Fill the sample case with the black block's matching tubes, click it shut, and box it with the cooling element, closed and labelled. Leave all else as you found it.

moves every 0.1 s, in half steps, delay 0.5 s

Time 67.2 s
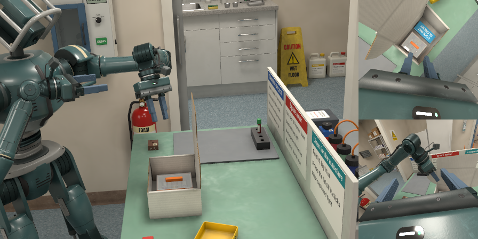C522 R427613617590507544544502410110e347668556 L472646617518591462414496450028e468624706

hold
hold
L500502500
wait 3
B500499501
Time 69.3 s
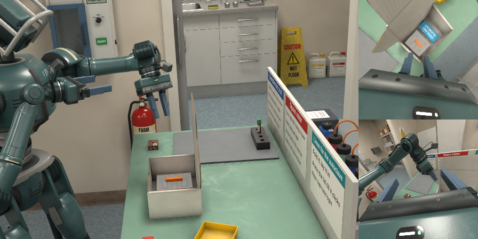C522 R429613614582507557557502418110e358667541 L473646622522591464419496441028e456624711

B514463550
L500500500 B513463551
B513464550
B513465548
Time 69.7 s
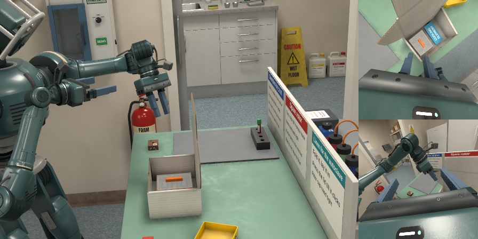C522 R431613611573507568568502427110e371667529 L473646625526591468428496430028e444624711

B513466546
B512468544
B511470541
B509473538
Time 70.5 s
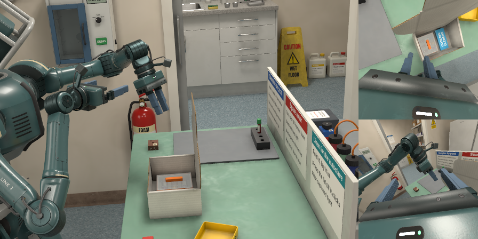C522 R437613606550507586587502450110e404667511 L473646632535591477452496412028e419624705

B503489515
B502493510
B501497505
hold
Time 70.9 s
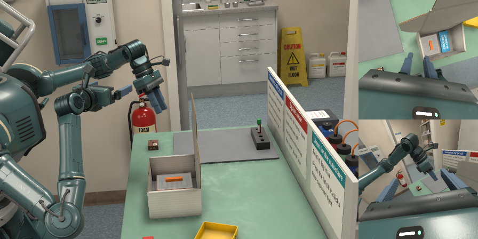C522 R439613605540507591591502460110e417667506 L472646635537591481462496408028e411624702

hold
hold
hold
hold
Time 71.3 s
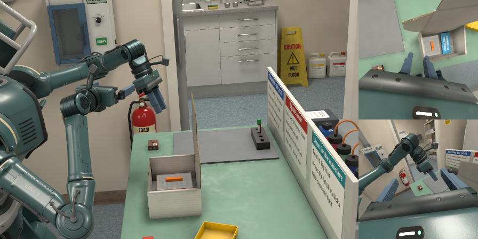C522 R440613605536507593593502464110e422667505 L472646636538591483466496406028e407624700

hold
R496500502500498500500
R493498504501494502500
R489496506501492502500
R486494508504490503500e502494495
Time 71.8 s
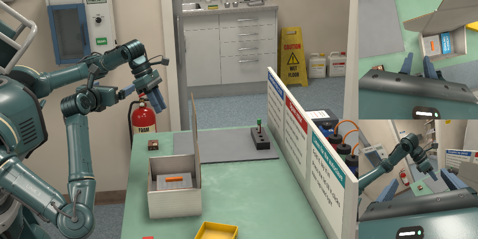C522 R440613605536507593593502464110e423667505 L472646636538591483467496406028e407624700

R480494509505486504500e501494493
R475492509505484504500e502494495
R474488510506482503500e503492494
R471486509508478507500e504490491
R470482507509476509500e504490491
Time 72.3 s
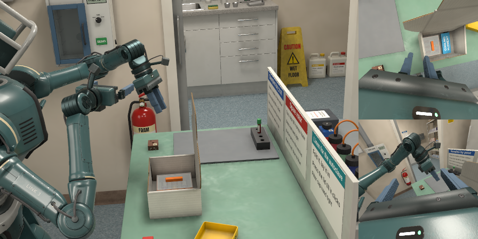C522 R439613606532507594595503468110e423667505 L472646636538591483467496406028e407624700

R469476506512476509500e502490492
R470470503516476512500e502488492
R472466499518476515500e503488489
R477460495519478517500e503486489
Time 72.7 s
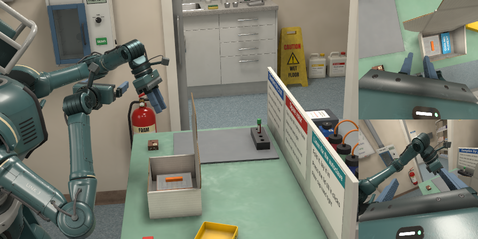C522 R434611608521503598598507479110e423666504 L472646636538591483467496406028e407624700

R482454492520478521500e503486489
R489448488524480523500e503484489
R498444483526482527500e503484489
R509440479527484529500e503484489
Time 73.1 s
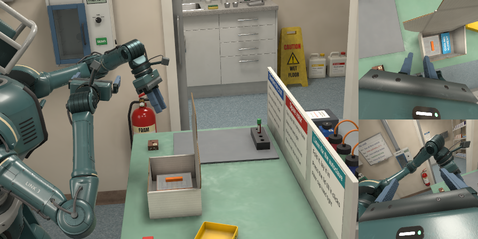C522 R427606609502495600599515499110e424663502 L472646636538591483467496406028e407624700

R523438476527488533500e503482489
R538438474527494537500e502482487
R553440471527498540500e502482487
R568446470526502543500e502482487
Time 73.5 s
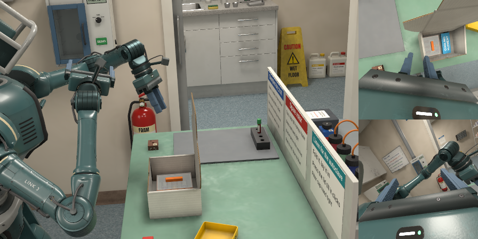C522 R422596608488478597594529518110e425660499 L472646636538591483467496406028e407624700

R582452466525506546500e501480486
R594462467522510549500
R607478466520514553500e500480484
R615492464516516555500e499482487
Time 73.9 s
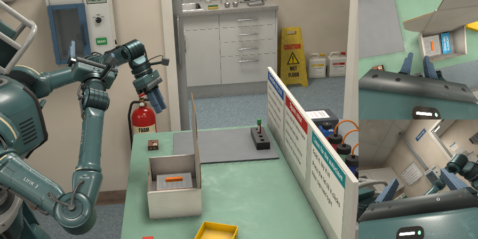C522 R427582602487456589582545534110e426656497 L472646636538591483467496406028e407624700

R623510462511520558500e498480483
R626528459506524561500e497478481
R624546455501526561500e497478481
R622564452498526563500e495476478
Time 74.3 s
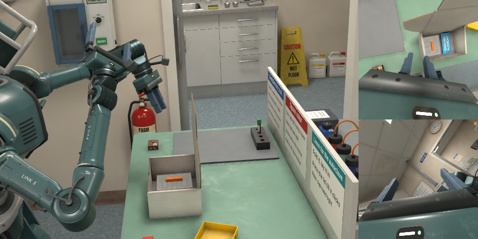C522 R445572595509439579565564542110e426651493 L472646636538591483467496406028e407624700

R613582445494526565500e493474479
R599596439491526567500e491478480
R581606435486524567500e491478480
R564612433485522568500e491478480
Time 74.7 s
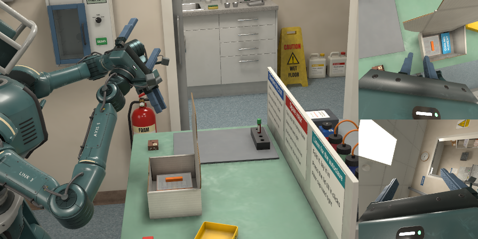C522 R471573587546444569539583541110e426647490 L472646636538591483467496406028e407624700

R544614430485520568500e491476480
R522612431484514566500e488478479
R502604433484510563500
R483596436485506561500
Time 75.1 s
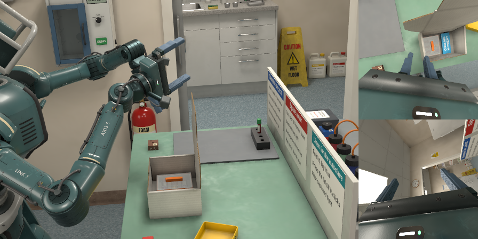C522 R496590575578478558502594533110e424642485 L472646636538591483467496406028e407624700

R468586442487502560500
R456574449490498556500e490478485
R448560455492496552500e486482483
R443548458493492549500e487484484
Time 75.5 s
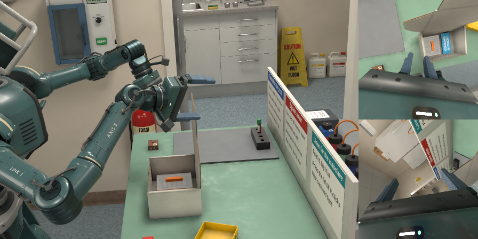C522 R506615560585526546459588525110e422637481 L472646636538591483467496406028e407625700

R439538463495490546500e488488486
R440526469498488542500e489490488
R442516473501488538500e493488492
R445510475500488534500e490490490
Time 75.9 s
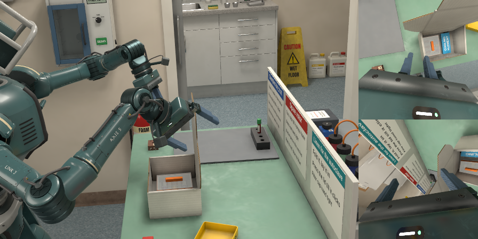C522 R501634547565565540425564518110e419633476 L472646636538591483467496406028e407624700

R449504478500488530500e490488490
R453500480502488524500
R460496485503488521500
R467496486503490519500
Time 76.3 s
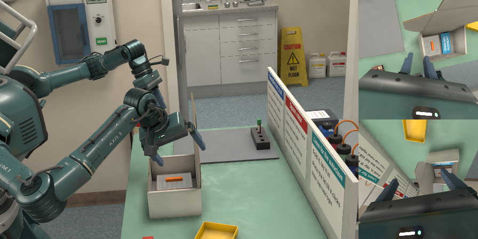C522 R488643539536584541407535510110e416631473 L472646636538591483467496406028e407624700

R474496489503492514500
R479496491501494511500
R485496494501496506500
R494498497502498504500e495494496
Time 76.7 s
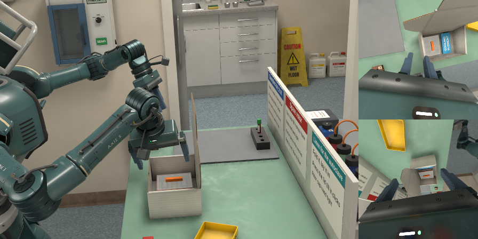C522 R476644534512589544401513501110e413628471 L472646636538591483467496406028e407625700

R497500499
hold
hold
R505500502500500500460 L503500501500502500500
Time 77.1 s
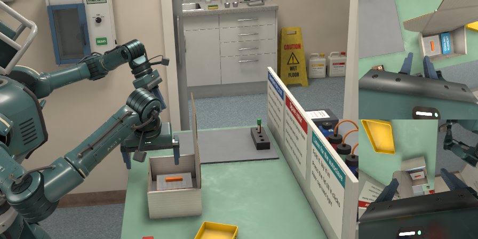C522 R470643531499589546400502495110e413628470 L472646636538591483467496406028e407624700

R525502512500500500460 L511500503500512500500
R549504523500500500460 L519500506499526498500
R575508537498500501460 L530500509499538498500
R592508543500500500460 L536500512499546498500
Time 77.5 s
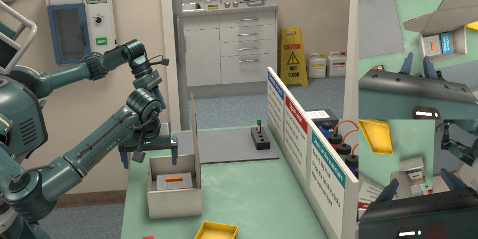C522 R469643531497588547400500494110e412628470 L472646636538591483467496406028e407624700

R598508546500500500460 L538500511498550496500
R595508544499500498460 L536500512498550496500
R577506537499500498468 L536500512498550496500
R556504527 L536500512498550496500
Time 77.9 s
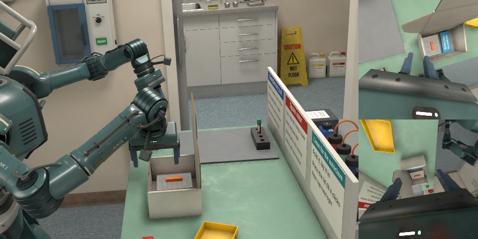C522 R474643534497588547400500494087e417628474 L474646637537591479457496410028e407625700

R530502513 L535498510498550496500
L536498512500550496500
L535498513501550497500
L535498513501548497500
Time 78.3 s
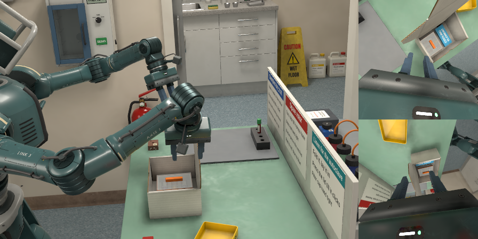C522 R495645543496588547400499493051e431624493 L482646639528590466428497431028e410627697

L529500511498540496500
L521502509499528498500
R500500500 L510500506501514497500
hold
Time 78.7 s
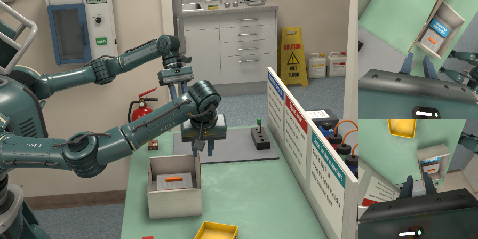C522 R502645547496588547400499493028e435622502 L490645642516589456407498463028e416626690

hold
L501500502
hold
R499502503 L500502500
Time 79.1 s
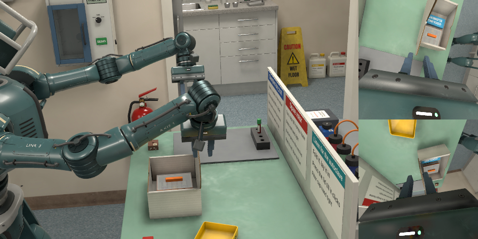C522 R502645547497588547400500494028e435622502 L496645644503588453400499492028e423621678

R495518512e498506492 L500514491500502500500
R491536521 L500530484
R490546524500502500500 L501538477
R493546524 L499540478
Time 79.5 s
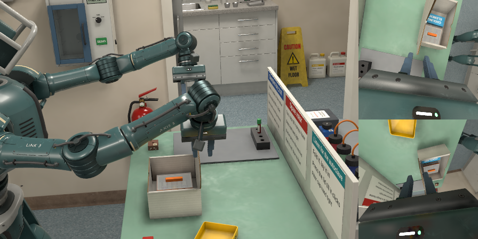C522 R502645547497588547400500494028e435622502 L496645644503588453400500494028e423621677

R496542523 L501536481e499514503
R498538522 L501530486
R500524512 L500516491
R499508503 L500506496
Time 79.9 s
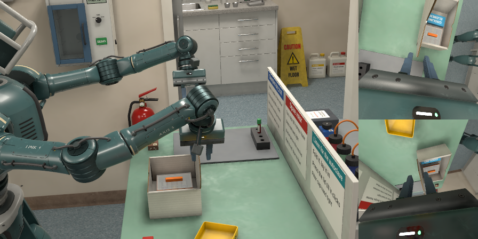C522 R501651550497588547400500494028e435624501 L496650642503588453400500495028e424623677

hold
R500498500500500500472 L500500500500500500472
hold
hold
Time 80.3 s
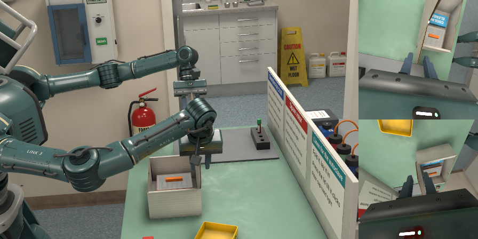C522 R500659555497588547400500494028e434629500 L496657638503588453400500495028e423627678

hold
hold
hold
hold
